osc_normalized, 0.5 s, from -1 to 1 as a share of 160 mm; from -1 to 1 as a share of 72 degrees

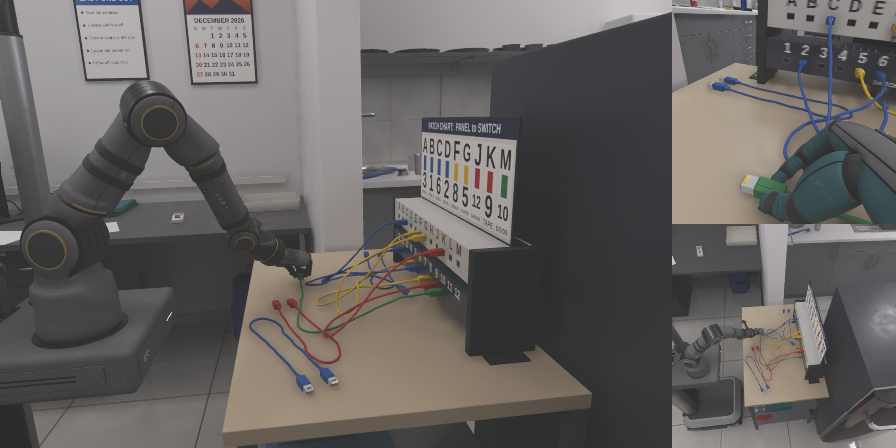R 454 271 23, 7 62 -78, 99 -11 0, 3, tips 12 28 105, 13 51 106, 6 37 56. Base. Camera 433 -774 394, 10 97 -23, 99 -11 -3

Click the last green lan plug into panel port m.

[-0.111, -0.040, 0.249, 0.005, 0.002, -0.054, 1.00, 0.000, 0.000, 0.000, 0.000, 0.000, 0.000, 0.000, 0.007, -0.009, 0.000, 0.000, 0.000]
